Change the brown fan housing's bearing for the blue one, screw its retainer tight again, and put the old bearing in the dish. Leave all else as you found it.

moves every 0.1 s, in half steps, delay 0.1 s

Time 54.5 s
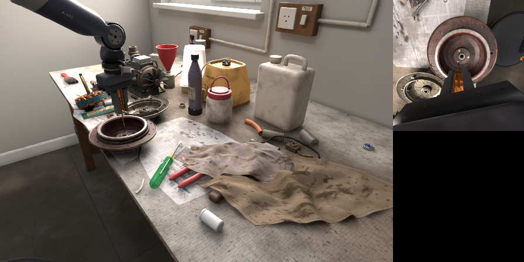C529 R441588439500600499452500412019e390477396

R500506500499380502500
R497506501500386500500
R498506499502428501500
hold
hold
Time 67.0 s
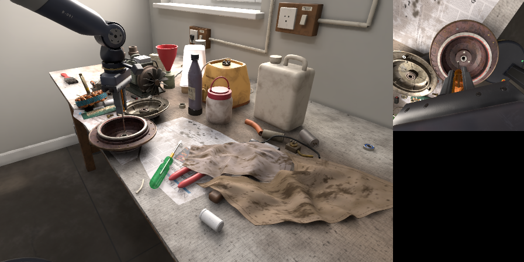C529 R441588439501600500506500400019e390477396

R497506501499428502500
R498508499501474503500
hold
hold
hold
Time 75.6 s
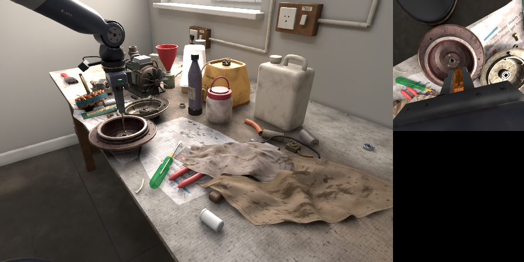C529 R440587440500600500466500594019e390477396

R500498500500618500500
R501498498501618498500
R501498498501620498500
R501498498500618500500
R502498496500616500500
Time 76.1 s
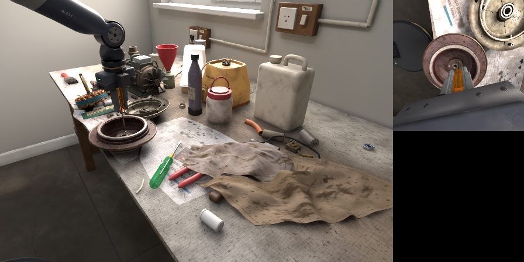C529 R441587440500600500577500563019e390477396

R502498496500620500500
R501498498500620500500
R501500498500618500500
R500500496500610500500
R499504497500568500500
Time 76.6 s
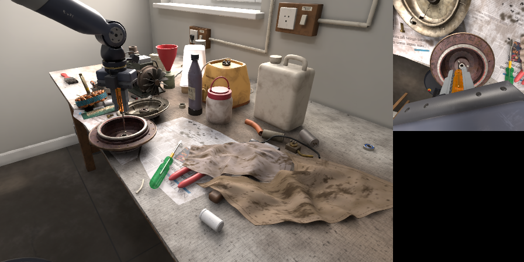C529 R441587440499600500595501468019e391477396

R499508497500516500500
R498506499500454500500
R498506499501406498500
R498506499501386498500
R497506501500380500500
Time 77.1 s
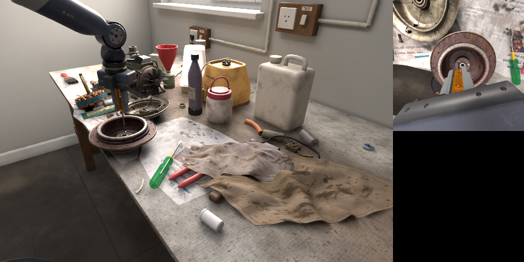C529 R441588440500600500599500484019e391477396

R497506501500380500500
R497506501502378501500
R497506501502378501500
R497506501502380501500
R496506500502380501500
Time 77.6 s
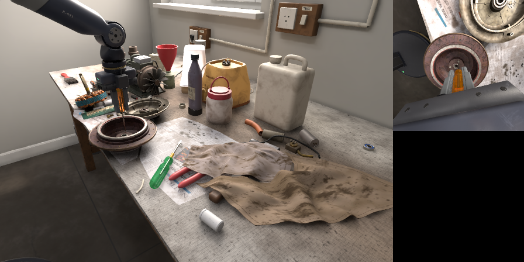C529 R441588440500600499557501582019e390477397

R496506498504380502500
R496506498503380504500
R496506498501378503500
R496506500501380503500
R495506497501380503500
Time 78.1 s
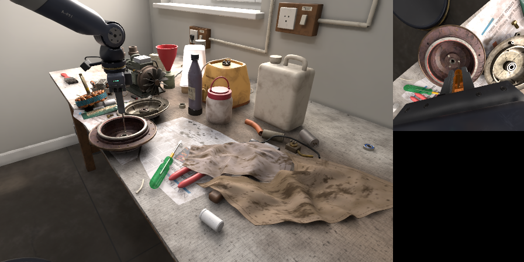C529 R441588440500600499461501592019e390477396

R495506497501380503500
R495506497501380503500
R495506496501378503500
R497506496501380503500
R497506496498378504500
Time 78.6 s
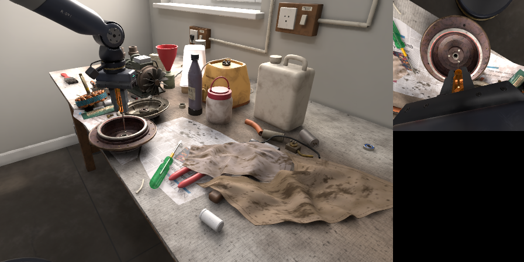C529 R441588439501600501400501495019e390477396

R496506498499378502500
R496506498499378502500
R497506496499380502500
R497506496499380502500
R496506498499380502500
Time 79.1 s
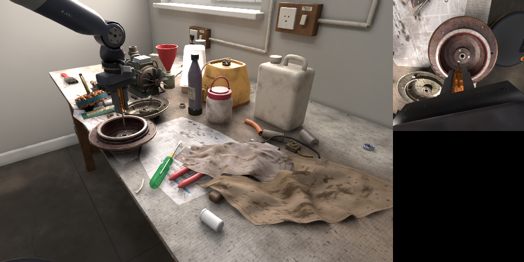C529 R441588439500600500462501408019e390477396

R498506499499380502500
R498506499500388500500
R497506496500428500500
R497506496500474500500
hold
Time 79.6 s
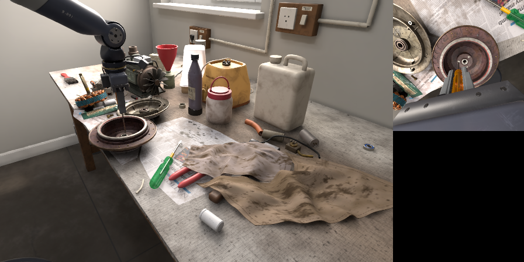C529 R441588439500600500545500411019e390477396

hold
hold
R498500499
R498496499499506502500
R497496496500548500500
R498496495500594500500
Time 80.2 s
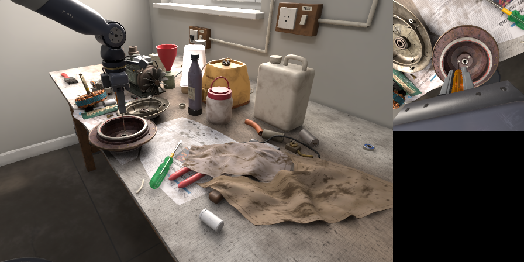C529 R441587439500600500531500405019e390477396

R497496496500612500500
R499498497498616499500
R497498496498618499500
R496498498500618500500
R496498498500620500500
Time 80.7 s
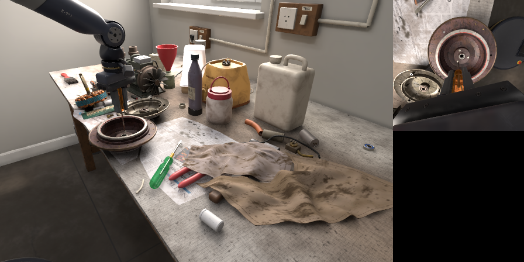C529 R441587439500600500439500421019e390477396

R498500499500618500500
R498500499500616500500
R497498501500618500500
R497498501500620500500
R498498499500618500500
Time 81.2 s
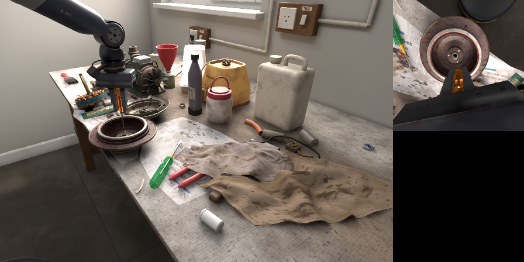C529 R440587440500600500405500532019e390477396

R498498499500618500500
R498498499500618500500
R500498500500618500500
R500498500500618500500
R500498500500618500500
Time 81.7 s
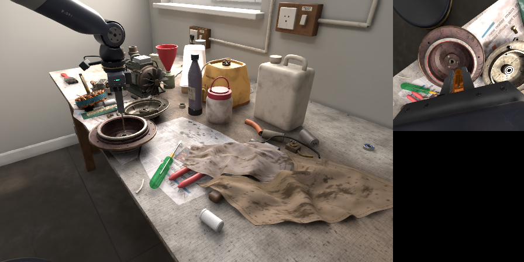C529 R440587440499600500488500599019e390477396

R503498499501618498500
R503498499501618498500
R501498498500616500500
R501498498500618500500
R502498496500618500500
